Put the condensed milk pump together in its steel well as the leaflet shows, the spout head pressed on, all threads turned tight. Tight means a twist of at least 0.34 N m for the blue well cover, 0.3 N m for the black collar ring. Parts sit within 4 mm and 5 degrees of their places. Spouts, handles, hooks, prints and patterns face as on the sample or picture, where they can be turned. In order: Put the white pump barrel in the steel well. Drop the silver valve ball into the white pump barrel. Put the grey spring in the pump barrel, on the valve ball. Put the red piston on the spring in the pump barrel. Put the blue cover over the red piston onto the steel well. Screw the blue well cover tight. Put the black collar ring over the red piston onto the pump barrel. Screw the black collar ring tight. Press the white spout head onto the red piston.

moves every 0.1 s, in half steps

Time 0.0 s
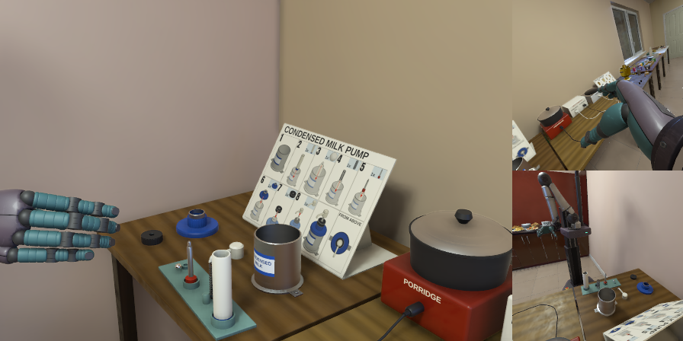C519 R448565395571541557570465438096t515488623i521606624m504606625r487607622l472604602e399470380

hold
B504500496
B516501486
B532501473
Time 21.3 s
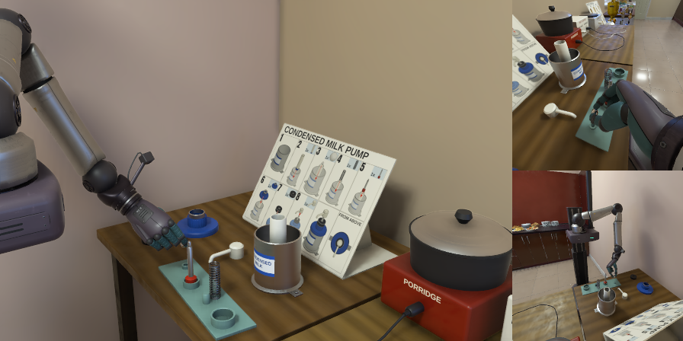C519 R458636531551578536557500418002t515534624i516559625m507544563r490541557l478541551e375520523

R589386480500474500500
R597394478500474500500
R604400476500474500500
R612408475501474498500
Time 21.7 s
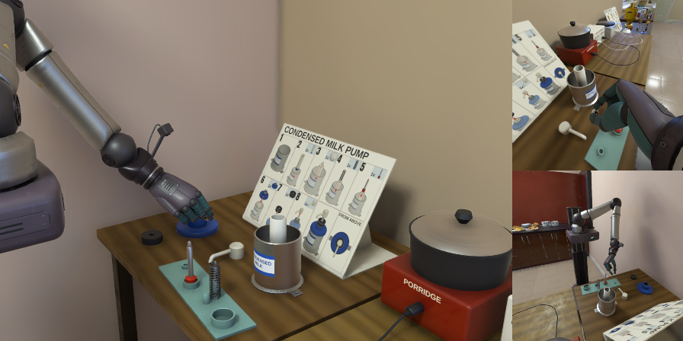C519 R473619529545579543569500427003t515534624i516559625m507545562r490542556l478542551e375512520

R617416471501474498500e462588516
R622426472500474500500e471638528
R626436473500472500500e511656536
R624456476500472500500e551652536
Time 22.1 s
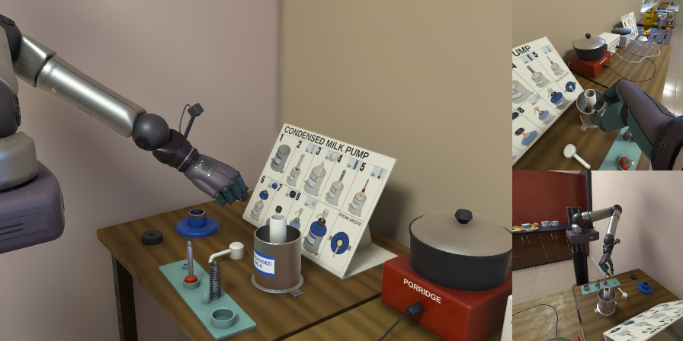C519 R492607525538579548578500438003t515534624i516559625m507545562r490542556l478542551e372528524

R617482479501474498500e578638529
R596514483501478498500e581626519
R569548485501484498500
R541560489501490498500
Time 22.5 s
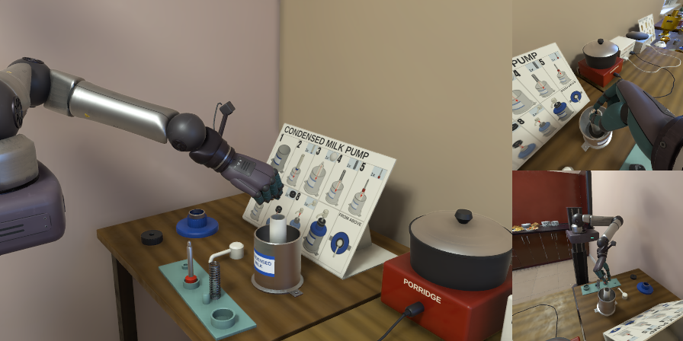C519 R509607522532579553585500448003t515534624i516559625m507545562r490542556l478542551e384549528

R519560492
R506544495
R501526496
hold
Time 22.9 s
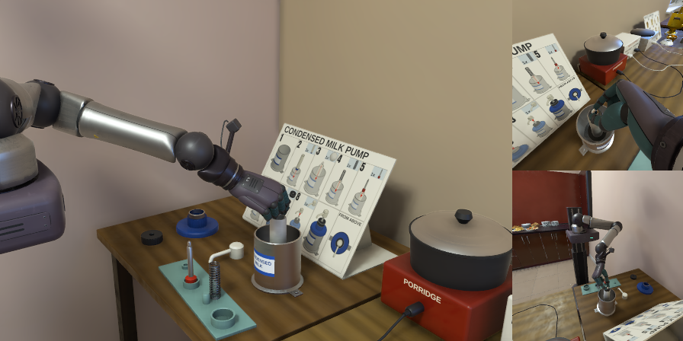C519 R511615522531578554587500450003t515534624i516559625m507545562r490542556l478542551e387558527

hold
hold
hold
Rt501509498i501492498r500501500
Rt500503499i500497499
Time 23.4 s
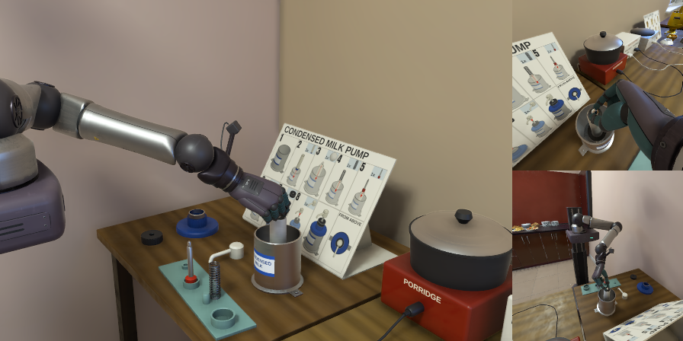C519 R511616522531578554587500450003t515534624i516559625m507545562r490542556l478542551e387559527

R501498498t500499500i500501500r500499500
Rt500496500i500503500r500499500
Rt500495500i500505500
Rt500494500i499506500m500499505r500499504l500498503
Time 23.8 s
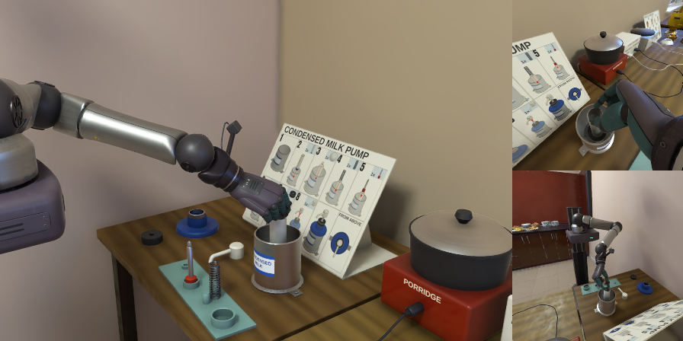C519 R511616522531578554587500450008t515531624i516562626m507545562r490542556l478542551e387559527

Rm500499504
Rt500498500m500499508r500499507l501498506
Rm500500505l501499503
Rr500500504
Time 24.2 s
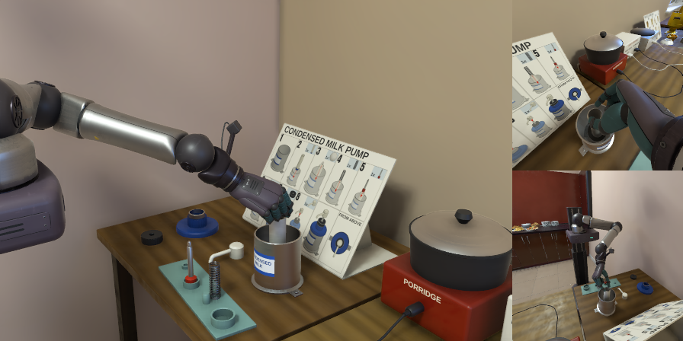C519 R511616522531578554587500450013t515527624i515567626m507543570r490540563l478540556e387559527

R498496496t500495500i500505500m499500502r500500502l500500502
R496480492t500490500i500509500m499500502r500500502
R491462486t500491500r500500502
R478454476500502500500m500500502l500500502
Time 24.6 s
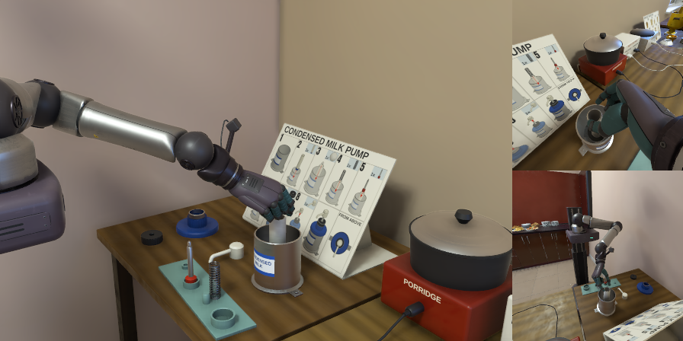C519 R511615522531578554587500450023t515521625i515573626m506544572r490540565l478540558e386557527

R460460467499508502500m500500502
R432480453499518502500l501500501
R405502443498528503500
R387524437496534502500
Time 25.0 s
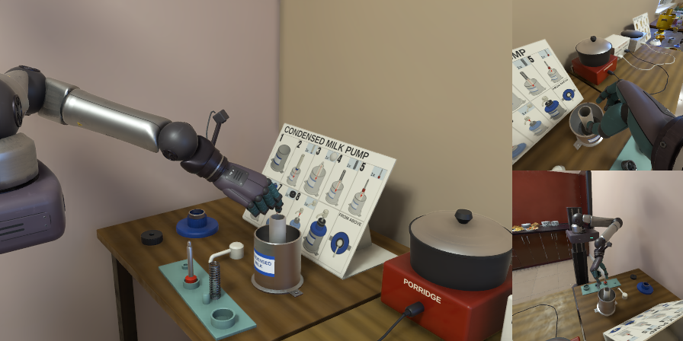C519 R504609516534579552584500445027t515517624i515576626m506543574r490540566l479539559e378549527

R379536435495538504500
R379548435495538504500
R380552436495538504500
R390554443496536505500
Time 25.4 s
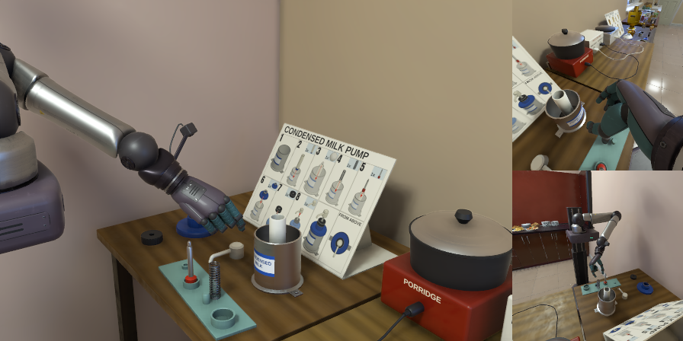C519 R484616505543581541569500428028t515517624i515576626m506544574r490540566l479540559e366536523

R402552450498532503500
R427546464498522503500
R449538474499514502500
R471524485499508502500
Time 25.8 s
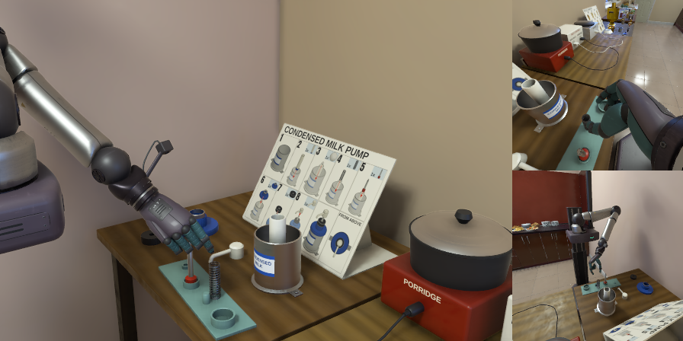C519 R471624498547582533558500419028t515517624i515576626m506544574r490540566l479540559e365527521

hold
hold
hold
hold
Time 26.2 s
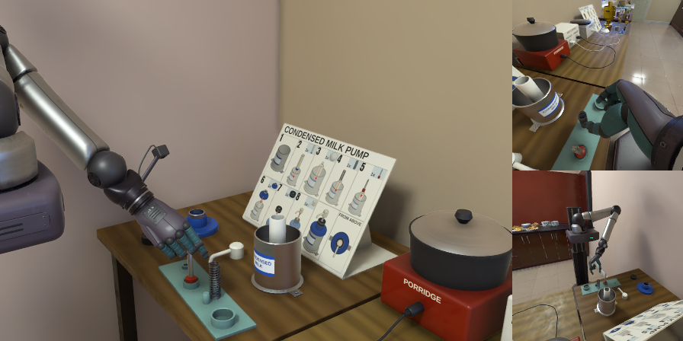C519 R469626497547582532556500417028t515517624i515576626m506544574r490540566l479540559e365526521

hold
R512520504
R523540513
R533558520
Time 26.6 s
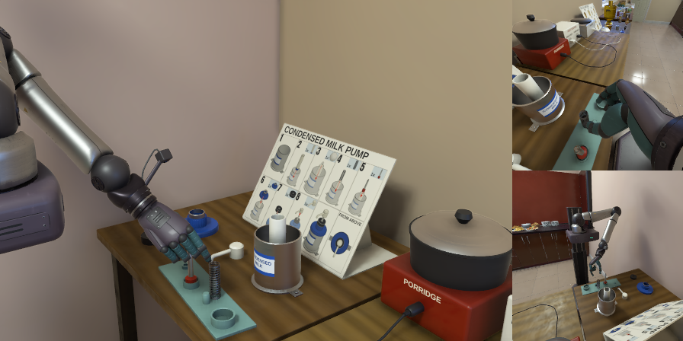C519 R470628498547582532556500417028t515517624i515576626m506544574r490540566l479540559e367528522

R536562522
R533556520
R526546515
R517528508
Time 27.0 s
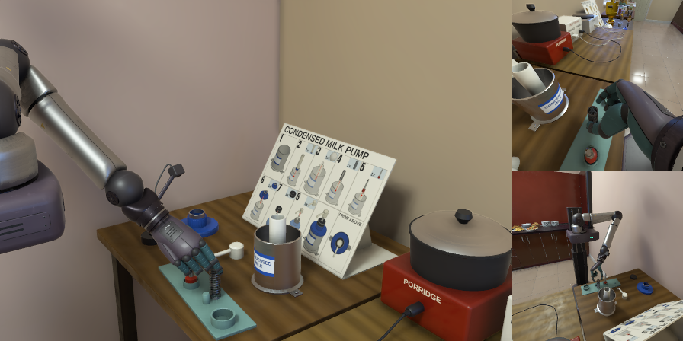C519 R476638502547582532556500417028t515517624i515576626m506544574r490540566l479540559e372537525

R509514502
hold
Rt500506500i500494500
hold
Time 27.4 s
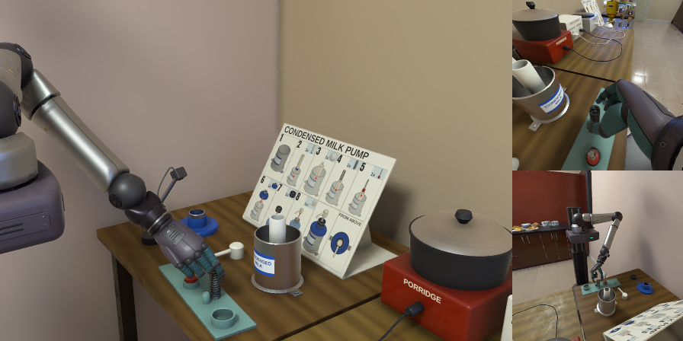C519 R477639503547582532556500417024t515520624i515574626m506543574r490540566l479540559e374539525

Ri500494500
Rt500504500i500494500
Rt500504500i500494500
Rt500504500i500494500
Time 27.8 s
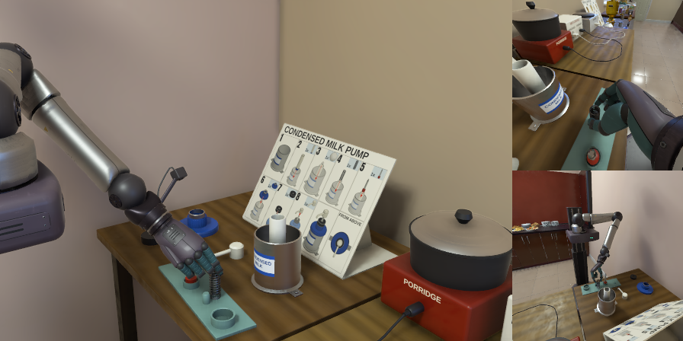C519 R477639503547582532556500417015t515525625i515567626m506544574r490540566l479540559e374539526

Rt500505500i500493500
Rt500505500i500494500
Rt500502500
Rt501504499i501494498
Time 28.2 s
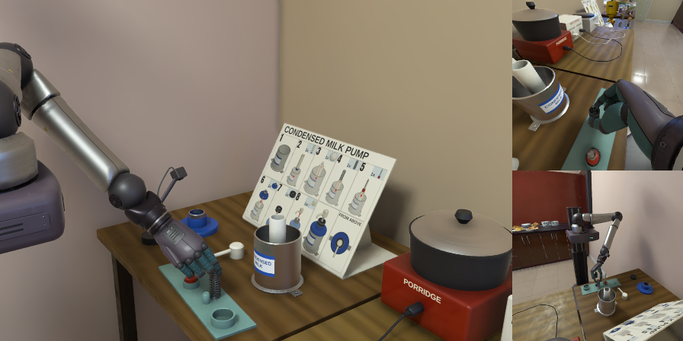C519 R477639502547582532556500417011t515527625i515563626m506544574r490540566l479540559e374539525

Rt501509498i502491497m500500497r500500497l500500498
Rt501513496i502488496
Rm500500497r500500497l501500497
Rt501514496i501488496m500500497r500500497
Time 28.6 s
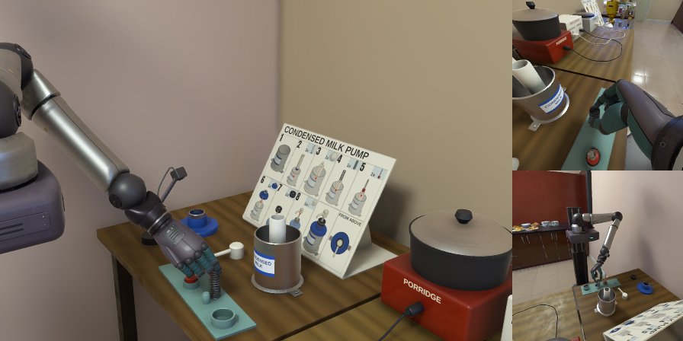C519 R477639503547582532556500417010t515528624i516562626m506544571r490540563l479540557e374539525

Rm500500497r500500497l501501498
Rt502512497m500500497r500500497l500500498
hold
Rm500500497r500500497l500500498
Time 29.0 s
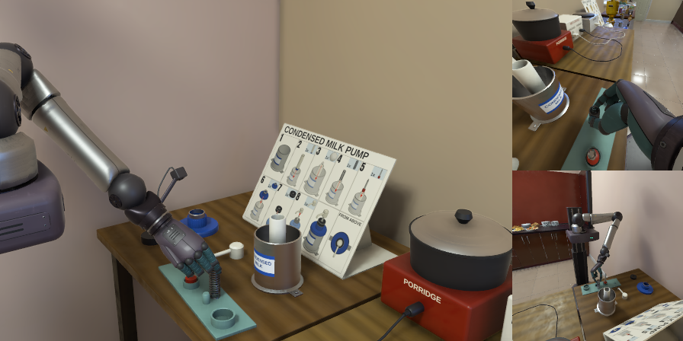C519 R477639503547582532556500417010t515528624i515562626m506544568r490540560l479540554e374539525

hold
R500488497
R500470497m500500497r500501498l500501498
R500448497
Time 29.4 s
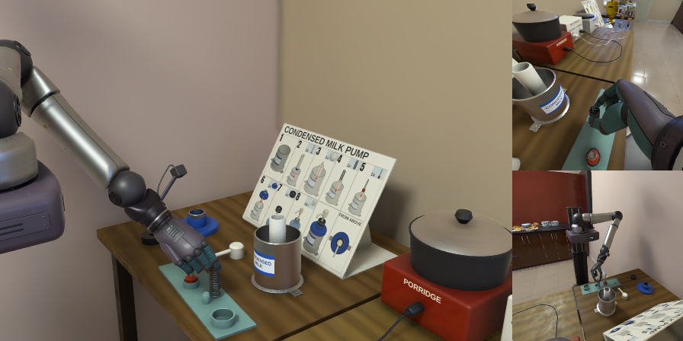C519 R477637502547582532556500417010t515528624i515562626m506544565r490541558l479541552e374537525

R500430500500498500500
R510412503500492500500m500501499r499501499l500501499
R523396510500484500500
R539386518500478500500
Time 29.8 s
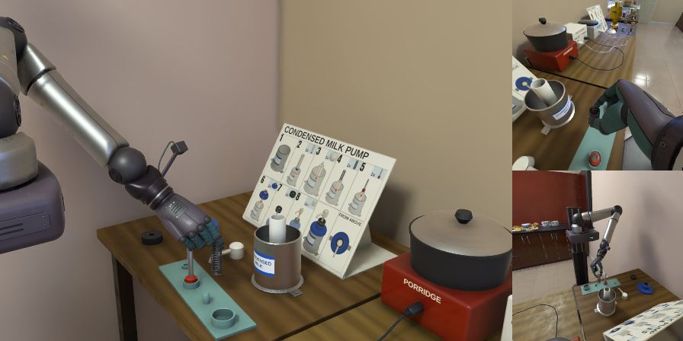C519 R478625503546582534559500419010t515528624i515562626m506545563r490541556l478542551e373526524

R553384526500472500500r500502499e493454487
R566386533500470500500e503466492
R576392538501468498500e518476499
R586398543501470498500e535482504
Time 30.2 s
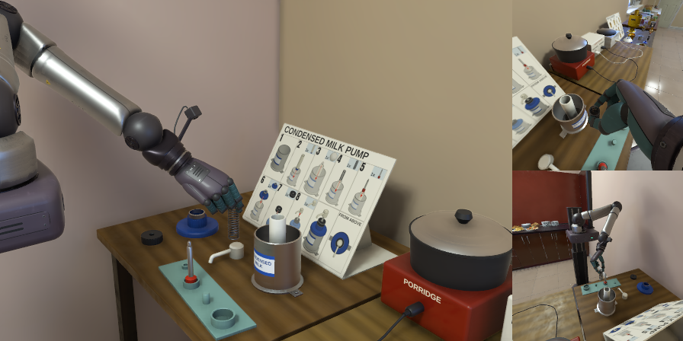C519 R489605509539582541573500431010t515528624i515562626m506545563r490543556l478542551e374519522

R592406548501470498500
R594420549500470500500
R592440548500472500500
R582470540500476500500
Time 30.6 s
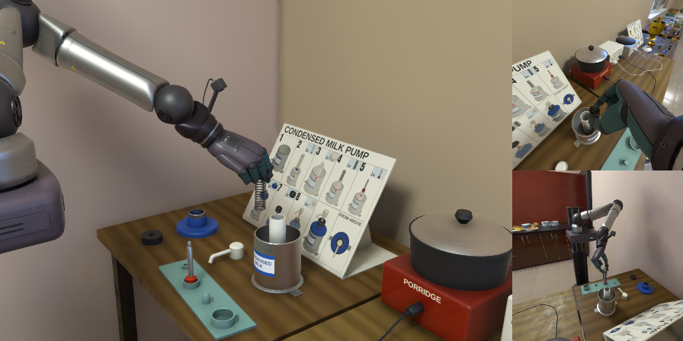C519 R503593518532582547583500444010t515528624i515562626m506545563r490543556l478542551e383516524

R566504533501480498500
R544526521503486500500
R524538511
R510532503
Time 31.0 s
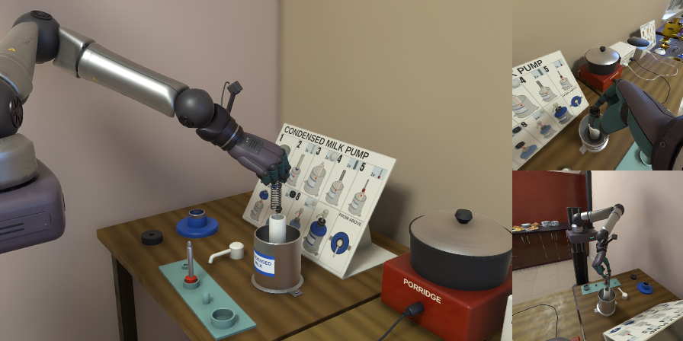C519 R511597522528582550587500450010t515528624i515562626m506545563r490543556l478542551e391524527

hold
hold
R500502497
hold
hold
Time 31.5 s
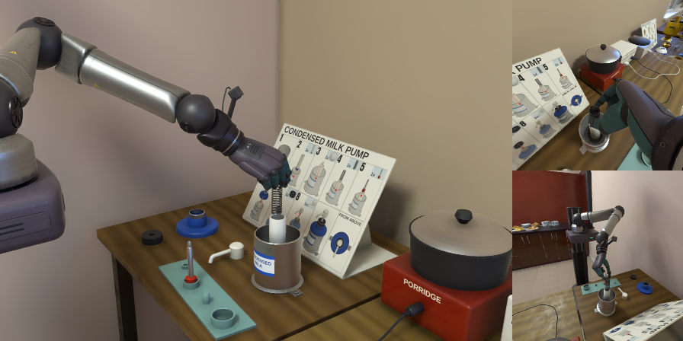C519 R511599522528582550587500450010t515528624i515562626m506545563r490543556l478542551e391527527

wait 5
R499506494
R501514496
R501520496
R501524496
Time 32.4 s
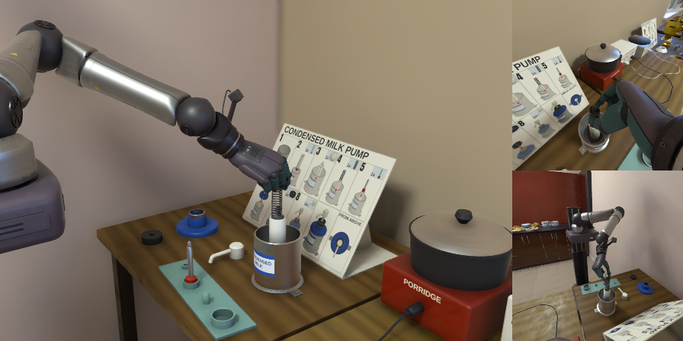C519 R511601522528582550587500450010t515528624i515562626m506545563r490543556l478542551e391529528

R501528496
R501536496
R500548497
R498560496
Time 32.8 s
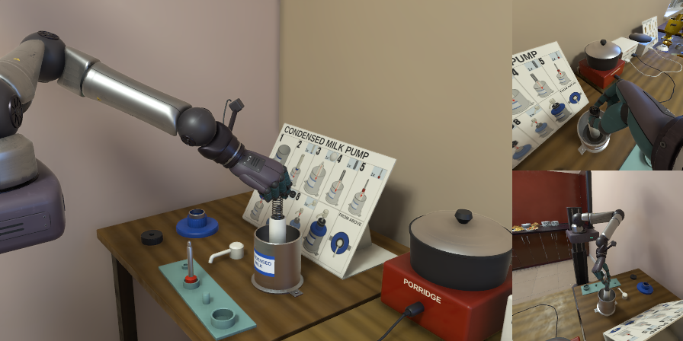C519 R511606522528582550587500450010t515528624i515562626m506545563r490543556l478542551e392535529

R498560496
R498552496
R500532497
hold
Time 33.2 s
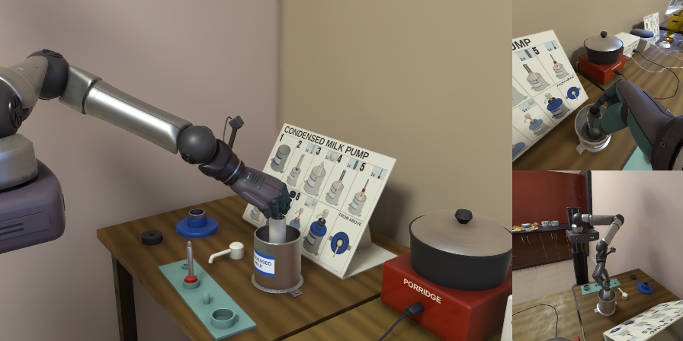C519 R511614522528582550587500450010t515528624i515562626m506545563r490543556l478542551e392544529

hold
hold
hold
Rt500510498i501491498
Rt500503499i500497499
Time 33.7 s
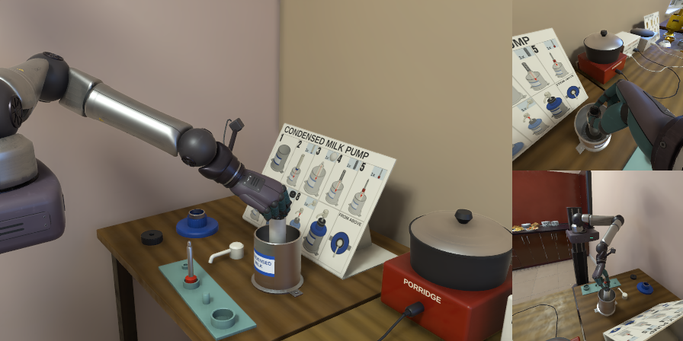C519 R511616522528582550587500450010t515528624i515562626m506545563r490543556l478542551e392544529

Rt500499500i500501500
Rt501496500i500503500
Rt501495500i500505500
Rt501493500i500509499m500498503r500498504l500498504
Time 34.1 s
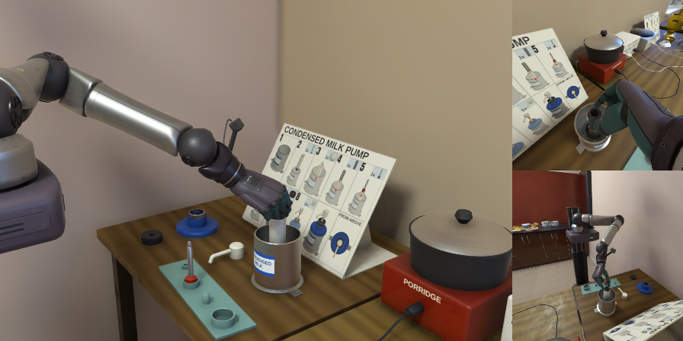C519 R511616522528582550587500450014t515525624i515564626m506545563r490543556l478542551e392544529

Rt500497500i500507500m500499503r500499504l500499503
Ri500504500m500499509r500498507l501498506
R500496497t500501500m500499507r500500504
R496480492m500500506r500500504l500500503
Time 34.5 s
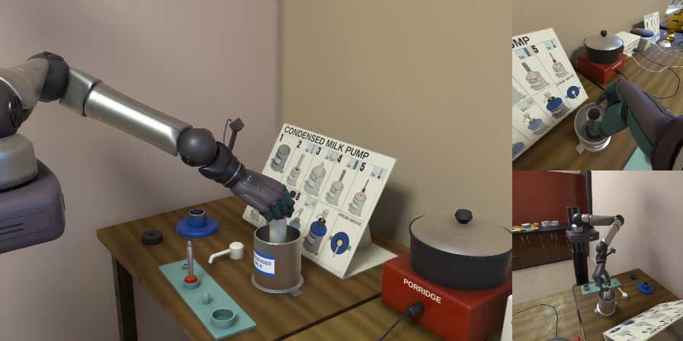C519 R511616522528582550587500450021t515521624i515572626m506543571r490541562l479540556e392544529

R493462487r500500502l500500502
R477452480m500501502r500500502l500500502
R460454477500504500500i500498500r500499502l501499502
R429470471501508498500t500505499i501494499r500499501l501500501
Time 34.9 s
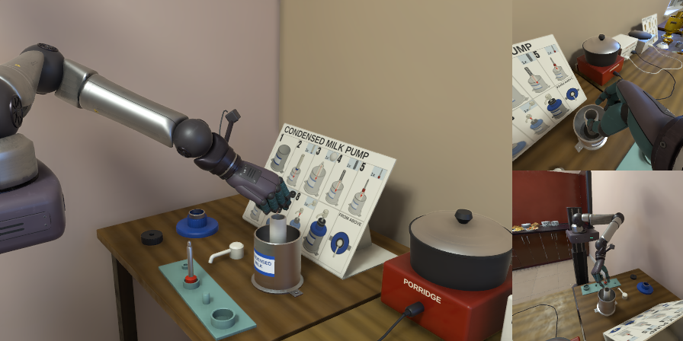C519 R508610520528582550587500450021t516522624i515572626m506544573r490541565l478539559e389539529

R401486468501514498500t499500500i500499500r500499501
R381504465502518497500t499501500
R371518465502520497500i499502500
R368528465502520497500
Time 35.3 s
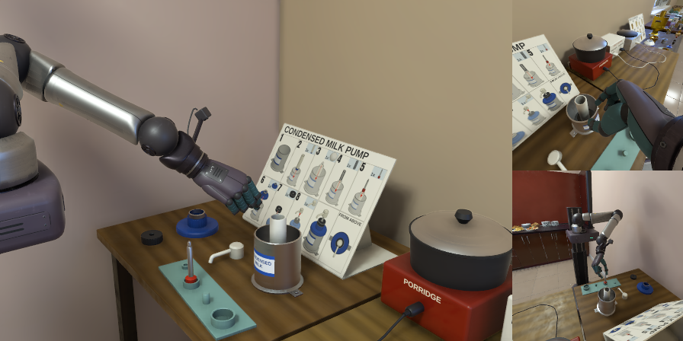C519 R492609515534581548582500443019t515523624i515570625m506544574r490540566l479539559e372535525

R367536466504520498500
R369540468503520500500
R371544467501520498500
R382544473501518498500
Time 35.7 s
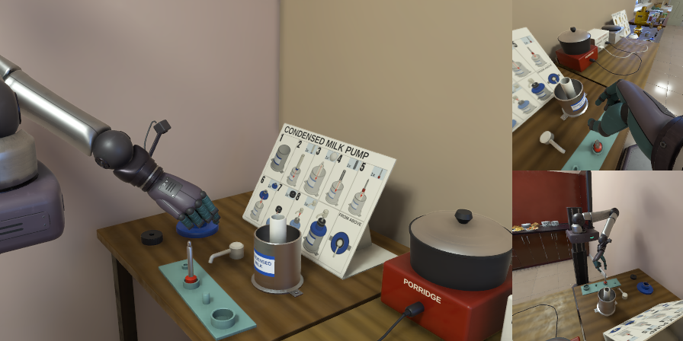C519 R471615510540580545575500434019t515523624i515570625m506544574r490540566l479539559e354531516

R399542478501516498500
R424536485
R447530490
R471520495500502500500
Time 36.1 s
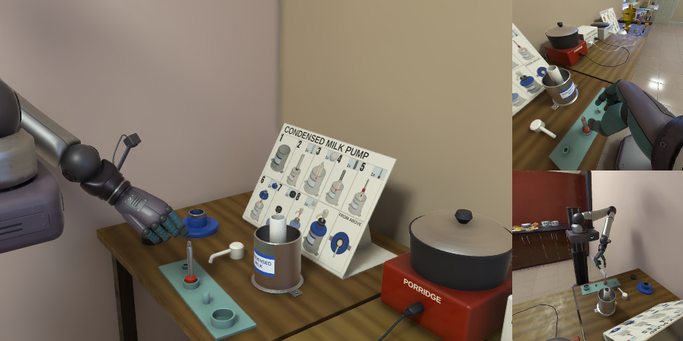C519 R457621507544579543570500429019t515523624i515570625m506544574r490540566l479539559e345528510

hold
hold
hold
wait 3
R503500500
